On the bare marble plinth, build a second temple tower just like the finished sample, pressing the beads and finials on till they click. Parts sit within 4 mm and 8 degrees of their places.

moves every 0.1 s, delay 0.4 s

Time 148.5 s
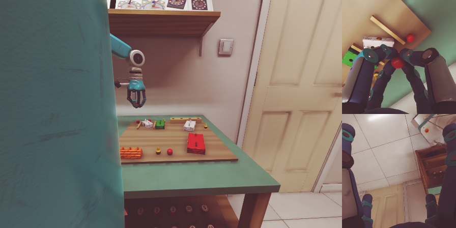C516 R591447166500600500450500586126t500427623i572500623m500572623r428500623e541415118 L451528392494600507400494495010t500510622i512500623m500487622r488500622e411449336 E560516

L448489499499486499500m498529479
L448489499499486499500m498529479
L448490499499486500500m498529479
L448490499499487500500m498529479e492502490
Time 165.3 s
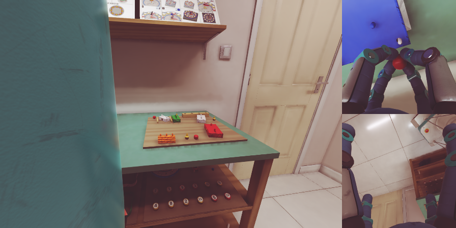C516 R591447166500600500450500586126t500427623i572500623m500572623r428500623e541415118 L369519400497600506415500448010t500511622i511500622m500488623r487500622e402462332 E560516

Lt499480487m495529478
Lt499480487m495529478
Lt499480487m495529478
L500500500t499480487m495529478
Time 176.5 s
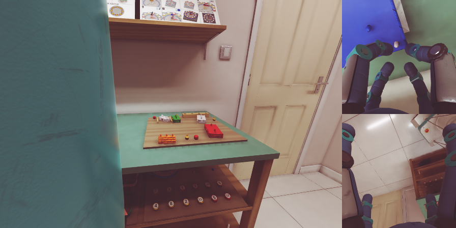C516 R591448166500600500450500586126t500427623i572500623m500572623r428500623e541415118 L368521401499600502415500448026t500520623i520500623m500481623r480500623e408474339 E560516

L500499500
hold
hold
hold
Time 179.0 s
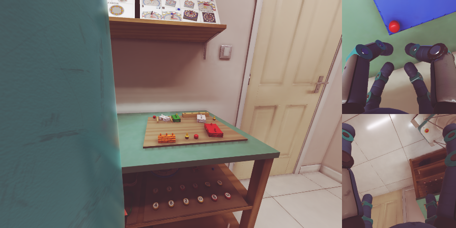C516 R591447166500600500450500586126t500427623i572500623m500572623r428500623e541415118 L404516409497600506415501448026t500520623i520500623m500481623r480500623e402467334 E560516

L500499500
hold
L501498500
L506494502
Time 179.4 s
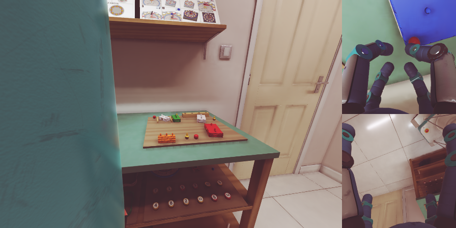C516 R591447166500600500450500586126t500427623i572500623m500572623r428500623e541415118 L409520404500600500415500448026t500520623i520500623m500481623r480500623e401466333 E560516

L513492504
L526499507
L539507510
L546511512
L547512513
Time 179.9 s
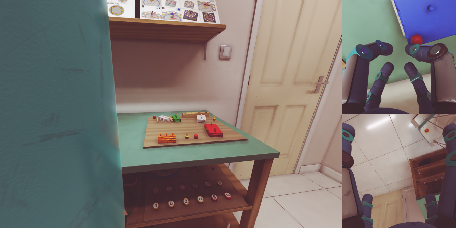C516 R591447166500600500450500586126t500427623i572500623m500572623r428500623e541415118 L412519405500600500415500448026t500520623i520500623m500481623r480500623e402465334 E560516

L547512513e532482521
L547512513e538481522
L548513512e540486521
L548513512e539496520
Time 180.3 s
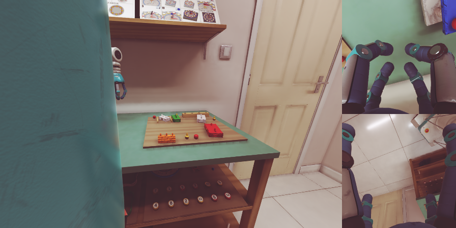C516 R591447166500600500450500586126t500427623i572500623m500572623r428500623e541415118 L427523409500600500415500448026t500520623i520500623m500481623r480500623e408463339 E560516

L548513513e539504519
L547514512
L546514512500500499500
L540515511
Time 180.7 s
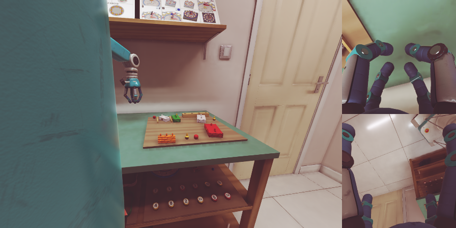C516 R591447166500600500450500586126t500427623i572500623m500572623r428500623e541415118 L451529416500600500415500448026t500520623i520500623m500481623r480500623e428456350 E560516

L526517507
L511516503
L502509500
hold
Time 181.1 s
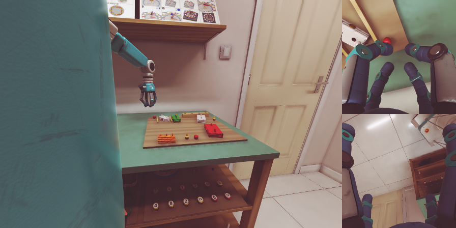C516 R591447166500600500450500586126t500427623i572500623m500572623r428500623e541415118 L470536421500600500415500448026t500520623i520500623m500481623r480500623e445461357 E560516

L499499500
hold
hold
hold
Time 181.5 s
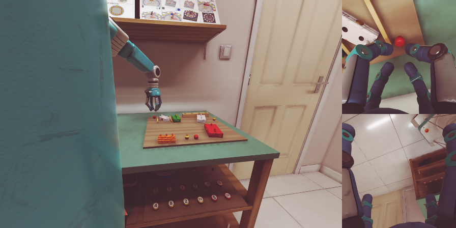C516 R591447166500600500450500586126t500427623i572500623m500572623r428500623e541415118 L474541422500600500415500448026t500520623i520500623m500481623r480500623e449464358 E560516

L500501499
L500503499
L500505500
L499505500
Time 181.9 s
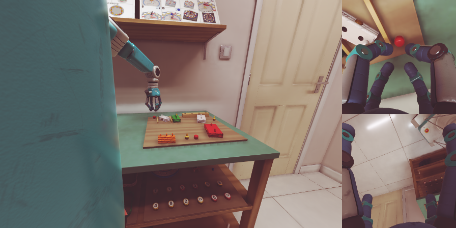C516 R591447166500600500450500586126t500427623i572500623m500572623r428500623e541415118 L473541422500600500415500448026t500520623i520500623m500481623r480500623e449464358 E560516

L499505500
L500504499
L500504499
L500505500
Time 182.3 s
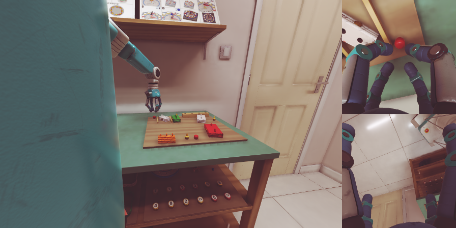C516 R591447166500600500450500586126t500427623i572500623m500572623r428500623e541415118 L473543422500600500415500448026t500520623i520500623m500481623r480500623e449464358 E560516

L500505500500499500500
L500505500
L499504500
L499504500
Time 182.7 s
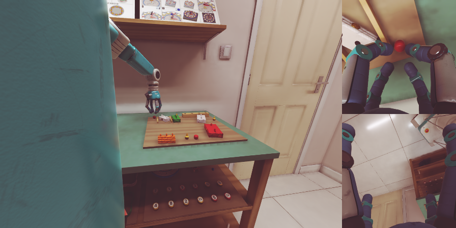C516 R591447166500600500450500586126t500427623i572500623m500572623r428500623e541415118 L473546422500600500415500448026t500520623i520500623m500481623r480500623e450466358 E560516

L500505499
L500505499
L500504500
L500504500
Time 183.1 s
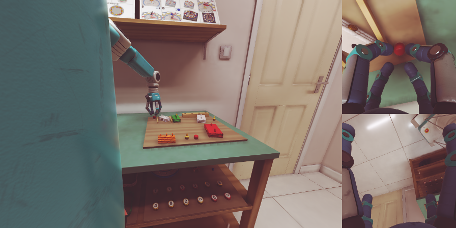C516 R591447166500600500450500586126t500427623i572500623m500572623r428500623e541415118 L473548422500600500415500447026t500520623i520500623m500481623r480500623e451467359 E560516

L500505500
L499505500
L499504500
L500503499
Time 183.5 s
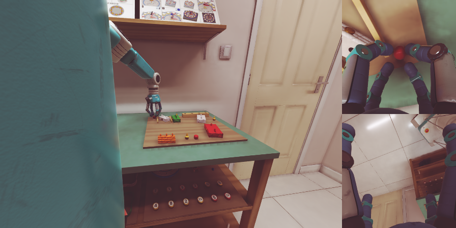C516 R591447166500600500450500586126t500427623i572500623m500572623r428500623e541415118 L473551422500600500415500447026t500520623i520500623m500481623r480500623e451469359 E560516

hold
hold
L500500500i502500500
hold
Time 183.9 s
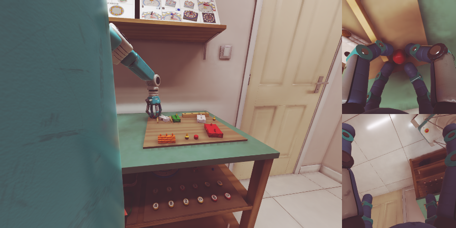C516 R591447166500600500450500586126t500427623i572500623m500572623r428500623e541415118 L473553422500600500415500447026t500520623i519500623m500481623r480500623e452470359 E560516

Lt500495500i496500500m500505500r505500500
L501500499i497500501
Lt500495500i497500501m500505500
L500499501t500495500i496500501m500506500r505500500
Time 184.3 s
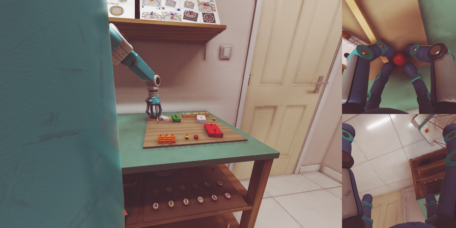C516 R591447166500600500450500586126t500427623i572500623m500572623r428500623e541415118 L473553422500600500415500447026t500520623i518500622m500481623r480500623e452470359 E560516

Lt500495500i496500500m500506500r505500500
Lt500498500i497500500m500504500r503500500
Lt500492495i489500494m500512493r511500494
L499500500t500485490i479500486m500522485r521500486
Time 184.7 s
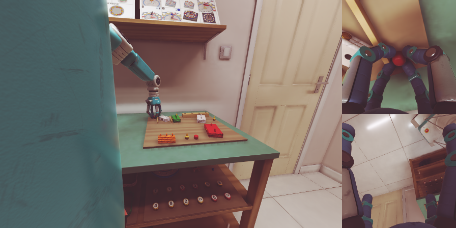C516 R591447166500600500450500586126t500427623i572500623m500572623r428500623e541415118 L474553422500600500415500447016t500514623i515500623m500485624r485500623e452470359 E560516

Lt500480486i472500479m500529478r528500479
Lt500481488i474500481m500527480r526500481
Lt500487492i481500488m500520487r519500488
Lt500487493i482500489m500519488r518500489
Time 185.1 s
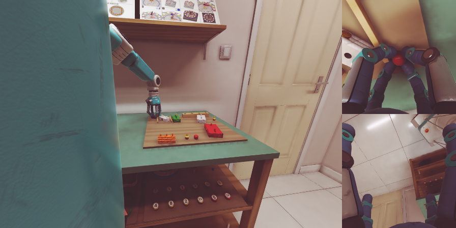C516 R591447166500600500450500586126t500427623i572500623m500572623r428500623e541415118 L473553422500600500415500447012t500513623i513500623m500487623r487500623e452470359 E560516

L500496500
L500491500
L497483498
L492475497
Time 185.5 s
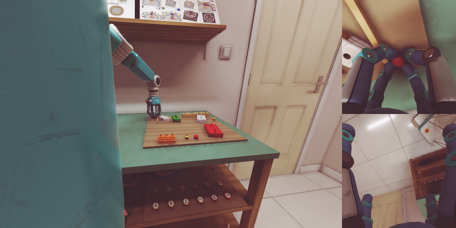C516 R591447166500600500450500586126t500427623i572500623m500572623r428500623e541415118 L473553422500600500415500447011t500512622i512500622m500488623r487500622e452470359 E560516

L483471493
L470472488
L460475484
L456477482
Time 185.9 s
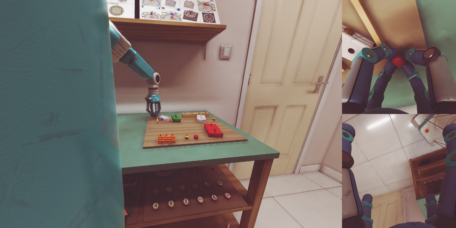C516 R591447166500600500450500586126t500427623i572500623m500572623r428500623e541415118 L473549421500600500415500447012t500513623i512500622m500487623r487500622e450468359 E560516

L455478481
L455479481
L455481481
L454482482e463499474
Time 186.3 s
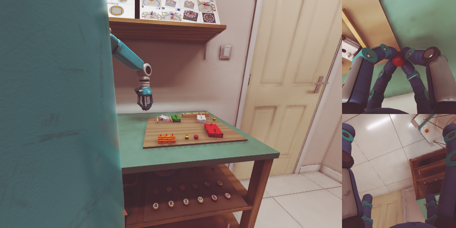C516 R591447166500600500450500586126t500427623i572500623m500572623r428500623e541415118 L457536415500600500415501447012t500513623i512500622m500487623r487500622e431458352 E560516

L454483482499501500500
L454485481
L453486481
L453486481
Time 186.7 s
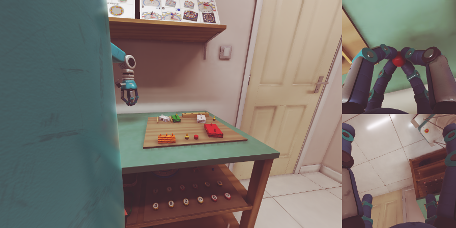C516 R591447166500600500450500586126t500427623i572500623m500572623r428500623e541415118 L437528407500600501415501447012t500513623i512500622m500487623r487500622e414455341 E560516

L453487481
L452489481
L453490481e483502476
L453492481e485502477
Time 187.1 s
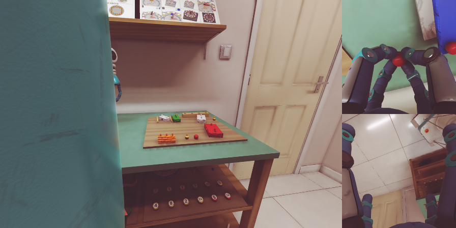C516 R591447166500600500450500586126t500427623i572500623m500572623r428500623e541415118 L417522399500600500415500448012t500513623i512500622m500487623r487500622e402455330 E560516

L452493481e487503479
L452494481
L454496481e492499484
L455498481e498489489
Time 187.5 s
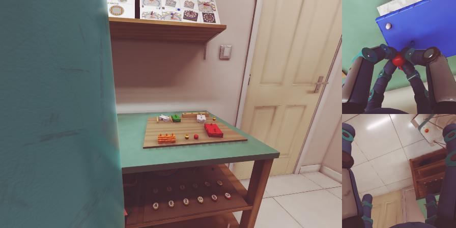C516 R591447166500600500450500586126t500427623i572500623m500572623r428500623e541415118 L397518391500600500415500448012t500513623i512500622m500487623r487500622e394455319 E560516

L465503486e502487495
L480510492e503493501
L493512497e502497503
L498506499
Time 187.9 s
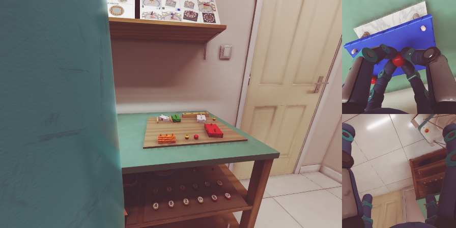C516 R591447166500600500450500586126t500427623i572500623m500572623r428500623e541415118 L377517382500600500415500448012t500513623i512500622m500488623r487500622e391454312 E560516

hold
L500499500
hold
L500501501
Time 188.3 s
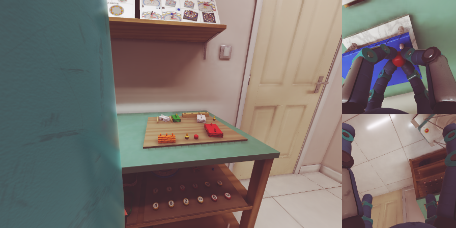C516 R591447166500600500450500586126t500427623i572500623m500572623r428500623e541415118 L371520380500600500415500448012t500513623i512500622m500488623r487500622e392452313 E560516

L500503501t500486492i482501489r519501489
L499504501i482501489r519501489
L499504502i482501489r519501489
L499504502i482501489r519501489
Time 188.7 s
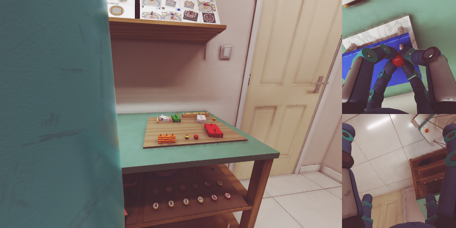C516 R591447166500600500450500586126t500427623i572500623m500572623r428500623e541415118 L371521380500600500415500448012t500513623i512500622m500488623r487500622e392452313 E560516

L499504501i482501489r519501489
L499504501i482501489r519501489
L500504502i482501489m500519489r519501489
L500505502i482502489r519502489
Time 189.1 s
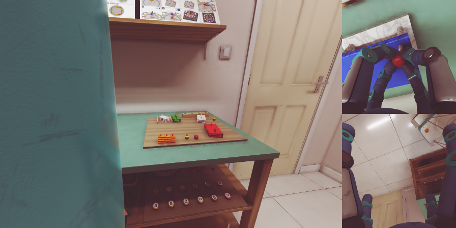C516 R591447166500600500450500586126t500427623i572500623m500572623r428500623e541415118 L371523381500600500415500448012t500513623i512500622m500488623r487500622e392453314 E560516

L500505501i482502489r519502489
L500504500i482502489r519502488
L500504499i482502489r519502488
L500505499i482502489r519502488
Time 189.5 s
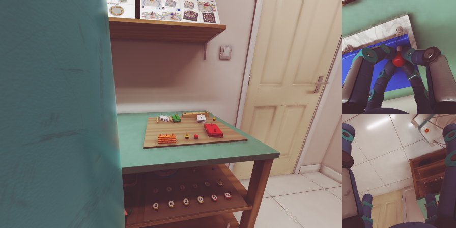C516 R591447166500600500450500586126t500427623i572500623m500572623r428500623e541415118 L371525381500600500415499448012t500513623i512500622m500487623r487500622e392455315 E560516

L499507500t500485491i479502487m500522486r521502487
L499509500t500483490i477502485m500524484r523502485
L499510500t500482489i475502483m500527481r525502483
L500510500i475502483r525502483
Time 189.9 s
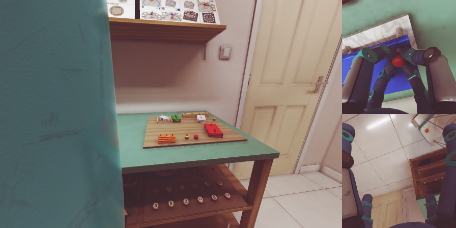C516 R591447166500600501450500586126t500427623i572500623m500572623r428500623e541415118 L371527382500600500415500448011t500512622i512500622m500487623r487500622e392455315 E560516

L500511500i476501484r525501483
L500499500t500487493i481500489m500520488r519500489
Lt500486491i479500487m500521486r521500487
Lm500522486
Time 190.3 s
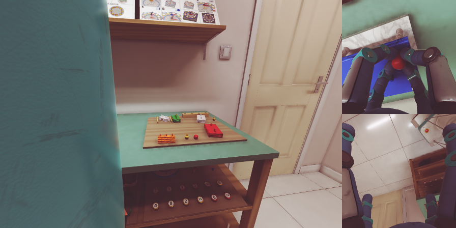C516 R591447166500600500450500586126t500427623i572500623m500572623r428500623e541415118 L370530382500600500415499448010t500512622i512500622m500488622r488500622e392456316 E560516

Lt500485491
hold
hold
Lt500487493i481500489m500520488r519500489
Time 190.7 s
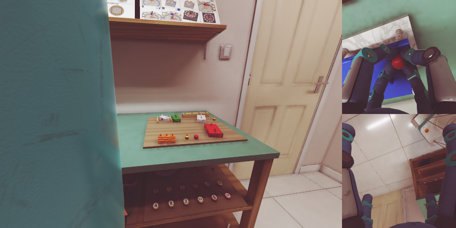C516 R591447166500600500450500586126t500427623i572500623m500572623r428500623e541415118 L370530382500600500415499448011t500512622i512500622m500488622r488500622e392456316 E560516

L500499500t500494497i491500496m500510496r509500496
Lt500501500i501500500m500499500r499500500
L500498500t500502500i502500500m500498500r498500500
L500496500t500502500i502500500m500498500r498500500
L499494500
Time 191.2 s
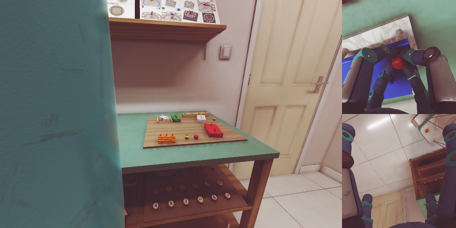C516 R591447166500600500450500586126t500427623i572500623m500572623r428500623e541415118 L370530382500600500415500448011t500512622i512500622m500488622r488500622e392456316 E560516

hold
hold
hold
Lt500497500i497500500m500504500r503500500
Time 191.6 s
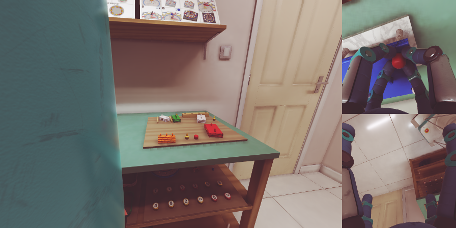C516 R591447166500600500450500586126t500427623i572500623m500572623r428500623e541415118 L371529382500600500415500448016t500515623i515500623m500485623r485500622e392456315 E560516

Lt500496500i496500500m500505500
Lr504500500
Lt500496498i494500497m500507496r505500497
Lt500487492i482500488m500520487r518500489
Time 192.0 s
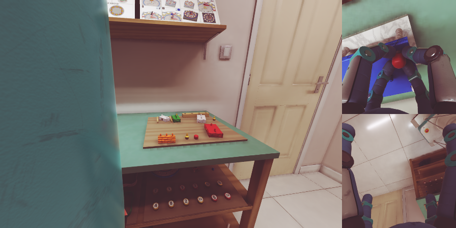C516 R591447166500600500450500586126t500427623i572500623m500572623r428500623e541415118 L370528382500600500415500448016t500515623i515500623m500485623r485500622e392456315 E560516

Lt500480486i471500478m500530477r528500479
Lt500478484i470500476m500532475r530500477
Li471500478m500531476
Lr529500478
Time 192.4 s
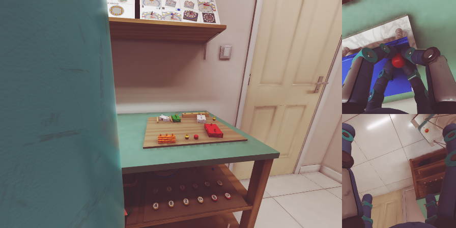C516 R591447166500600500450500586126t500427623i572500623m500572623r428500623e541415118 L370528382500600500415499448013t500513623i513500623m500487624r486500623e392456315 E560516

Lt500479486
hold
L500501500
L501503500
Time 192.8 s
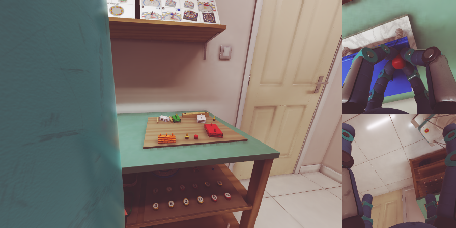C516 R591447166500600500450500586126t500427623i572500623m500572623r428500623e541415118 L370528382500600500415499448010t500512622i512500622m500488622r488500621e392456316 E560516

L501505500
L500505499
L500505499
L500507500
L500509500
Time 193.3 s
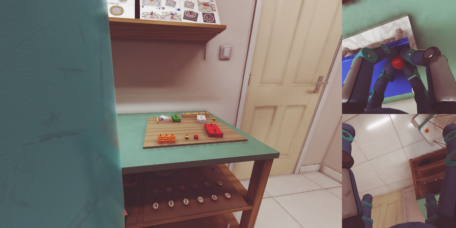C516 R591447166500600500450500586126t500427623i572500623m500572623r428500623e541415118 L371529382500600500415500448010t500512622i512500622m500488622r488500621e392456316 E560516

L500510500
L499501502500500500500
L499501501
hold
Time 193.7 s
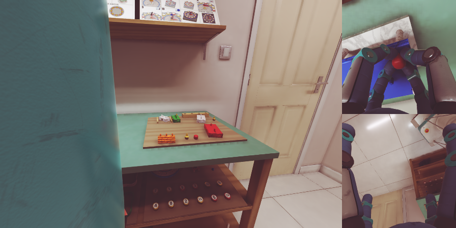C516 R591448166500600501450500586126t500427623i572500623m500572623r428500623e541415118 L370530382499600500415500448010t500512622i512500622m500488622r488500621e391457316 E560516

hold
hold
hold
L500501500499500499500t500481487i473500480m500528479r527500481
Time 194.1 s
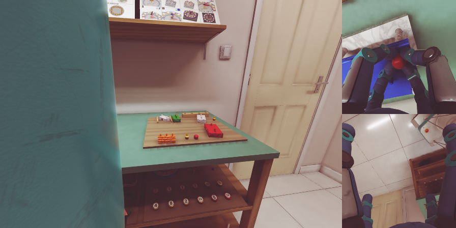C516 R591447166500600500450500586126t500427623i572500623m500572623r428500623e541415118 L370530382499600500415500447010t500512622i512500622m500488622r488500621e391456315 E560516

L500500500t500491495i486500493m500514492r513500493
Lt500501500i500500501m500500501r500500501
Lt500502500i502500500m500499500r498500500
Lt500503500i503500500m500497500r497500500
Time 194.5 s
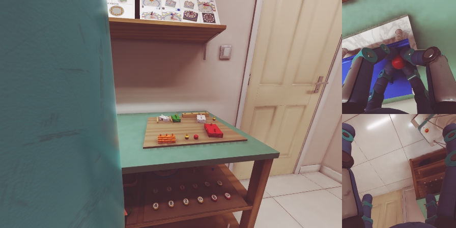C516 R591447166500600501450500586126t500427623i572500623m500572623r428500623e541415118 L370530382500600500415500447010t500512622i512500622m500488622r488500621e391457316 E560516

L500501500i502500499r498500499
hold
Li502500500m500498500
L500496500t500502500i501500500m500498500
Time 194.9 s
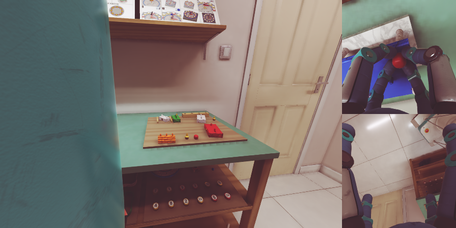C516 R591447166500600500450500586126t500427623i572500623m500572623r428500623e541415118 L370530382500600500415500447014t500515622i514500622m500487622r486500622e392457316 E560516

L500493500
Lm500498500
L500497499t500501501i502500501m500498501r498500501
Lt500501501m500498501
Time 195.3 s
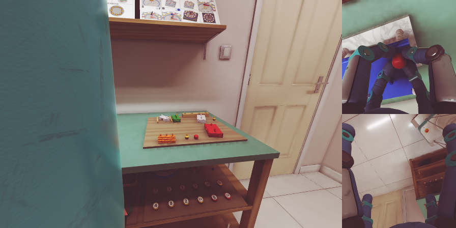C516 R591447166500600500450500586126t500427623i572500623m500572623r428500623e541415118 L371529382500600500415500447017t500516622i516500622m500485622r484500622e392456316 E560516

Lt500501501i502500501m500498501r497500501
Lt500497501i497500501m500503501r502500501
L499497500t500496500i496500500m500504500
L499495500t500495500i495500500m500505500r504500500
Lt500495500i494500500m500506500r505500500
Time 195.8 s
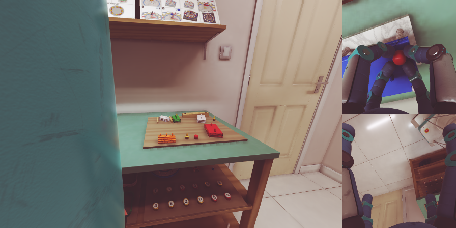C516 R591447166500600500450500586126t500427623i572500623m500572623r428500623e541415118 L371528381500600500415500447022t500518623i518500623m500482623r482500622e392456315 E560516

Lt500499500i495500500m500501500r505500500
Lt500498499i497500499m500503499r502500499
Lt500490494i485500491m500516491r514500492
Lt500481488i474500481m500527482r525500482
Lt500477484i468500474m500532475r531500476
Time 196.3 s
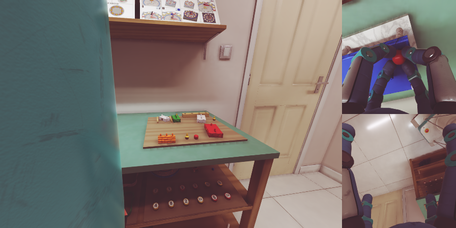C516 R591447166500600500450500586126t500427623i572500623m500572623r428500623e541415118 L370527381500600500415500447015t500514624i514500624m500486624r485500624e392456315 E560516

L500501500
L500505500t500483488i472500478m500527478r527500479
L500510500t500490493i478500484m500516488r520500486
L500512500t500489493m500517487r520500486
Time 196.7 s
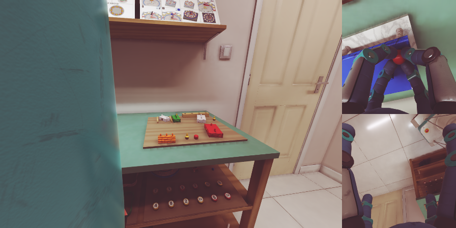C516 R591447166500600500450500586126t500427623i572500623m500572623r428500623e541415118 L370527381500600500415500447009t500511622i511500622m500489622r488500622e392455315 E560516

L499501501t500506505i503500503m500494505r496500504
Lt500505505m500495505r497500504
Lm500495504
Lt500494497i487500493m500509495r509500496
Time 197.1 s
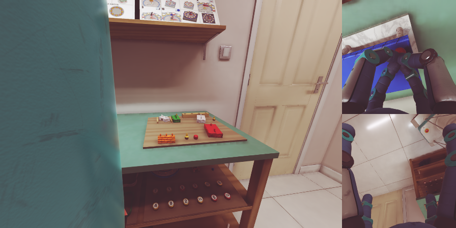C516 R591448166500600501450500586126t500427623i572500623m500572623r428500623e541415118 L370526382500600500415500447000t500505618i507500620m500496618r493500619e391456316 E560516

Lt500483489i474500482m500523483r521500486
Lt500479484i470500475m500530475r526500479
L500502500t500483489i476500483m500525482r520500486
L500501500t500486491i479500486m500522485r514500490
